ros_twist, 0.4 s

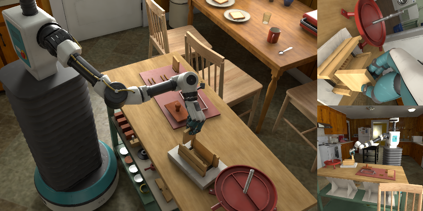R 271 -742 179, -41 4 -91, -2 -100 -4, 8, tips 15 33 125, 24 56 126, 6 56 126, -10 42 58, -22 41 52. Base. Camera -482 -1336 1244, 49 52 -69, 73 -68 1

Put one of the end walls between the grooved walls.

twist: {linear: {x: -0.001, y: 0.000, z: -0.024}, angular: {x: 0.00, y: 0.00, z: 0.00}}
gripper: {position: 0.000}
thumb: {thumb_x: 0.000, thumb_y: 0.000, thumb_z: 0.000}
index: {index_x: 0.000, index_y: 0.000, index_z: 0.000}
middle: {middle_x: 0.000, middle_y: 0.000, middle_z: 0.000}
ring: {ring_x: 0.000, ring_y: 0.000, ring_z: 0.000}
little: {little_x: 0.000, little_y: 0.000, little_z: 0.000}
cmd_vel: {linear: {x: 0.000, y: 0.000}, angular: {z: 0.000}}
